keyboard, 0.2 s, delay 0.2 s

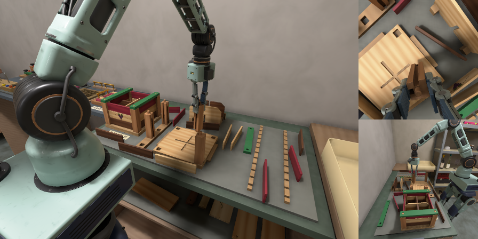R 83 323 706, -1 100 0, 78 1 63, 28. Base. Camera 496, 0 48 88, 100 1 0

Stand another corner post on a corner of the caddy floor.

> d19 f7 s5 q7 x10
